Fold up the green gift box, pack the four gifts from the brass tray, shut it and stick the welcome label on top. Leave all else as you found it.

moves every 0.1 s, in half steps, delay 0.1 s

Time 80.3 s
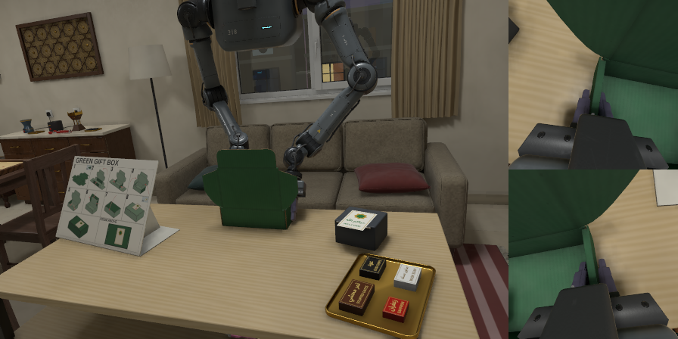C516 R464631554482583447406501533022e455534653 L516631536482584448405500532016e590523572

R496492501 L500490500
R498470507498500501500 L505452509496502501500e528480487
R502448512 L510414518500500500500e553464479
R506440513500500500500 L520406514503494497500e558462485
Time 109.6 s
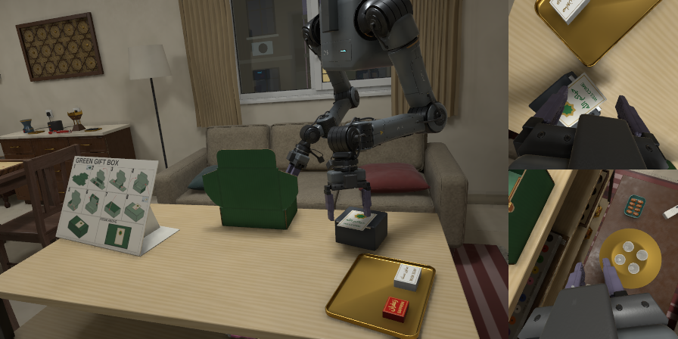C516 R522623609451586487476500597036e603552679 L556610481501598481401499487091e632556541

L557510385499434498500
L557510388499434498500
L559510387499432498500
L554518394499438498500
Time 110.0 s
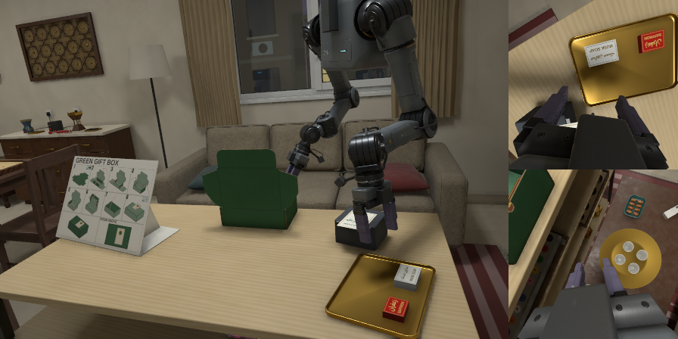C516 R522623609451586487476500597036e603552679 L570612456512598484421500439091e622559534

L541534415499452498500
L527534448499468498500
L512518480
hold
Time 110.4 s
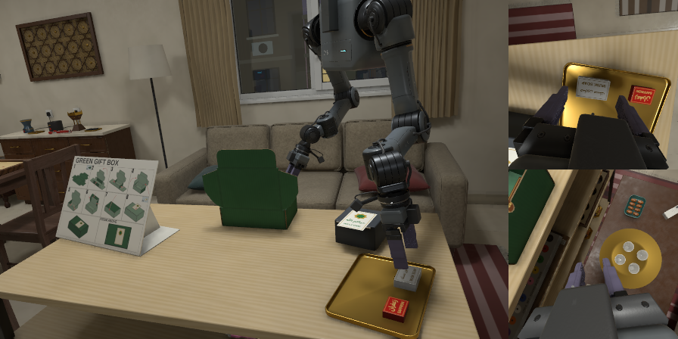C516 R522623609451586487476500597036e603552679 L578618440517598488445500417091e612560524

L497500500500502500500
hold
L500516497500498500500
L505546496500494500500
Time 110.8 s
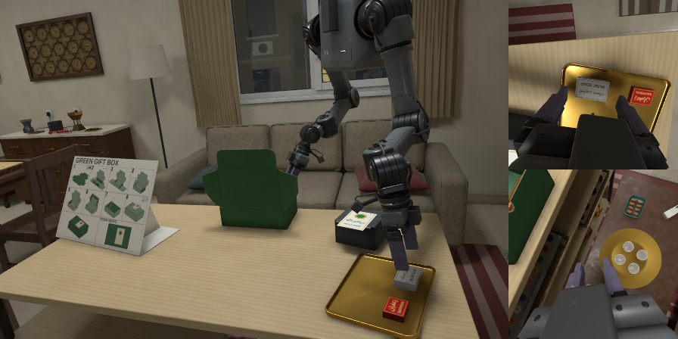C516 R522623609451586487476500597036e603552679 L578618440517598488444500417091e612559524

L505562496
L502560499500498500500
L500542500
L500518500
